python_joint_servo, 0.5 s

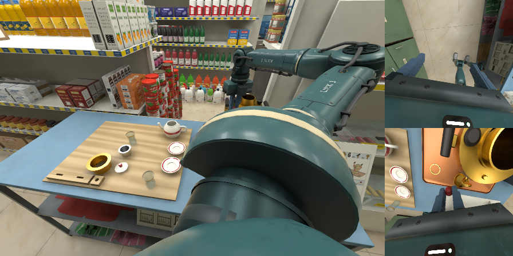R joints 63 123 -73 90 -76 83 16, 164 -671 1054, 0 0 -100, -74 -68 0, 17. L joints -35 126 35 95 118 -84 24, 452 369 1133, 0 0 -100, 0 -100 0, 110. Torso joints 443. Base. Head -63 38. Camera 69 -77 1383, 36 -70 -62, -89 -46 0
right.servo_j([1.101, 2.140, -1.281, 1.578, -1.324, 1.457, 0.288])
right.gripper.move(0.017)
left.servo_j([-0.602, 2.194, 0.617, 1.650, 2.068, -1.458, 0.416])
left.gripper.move(0.110)
torso.move(0.443)
base.move(0.000, 0.000, 0.000)
head.move(-1.098, 0.663)

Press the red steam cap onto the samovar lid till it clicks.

right.servo_j([1.083, 2.135, -1.305, 1.284, -1.284, 1.500, 0.157])
right.gripper.move(0.009)
head.move(-1.096, 0.663)
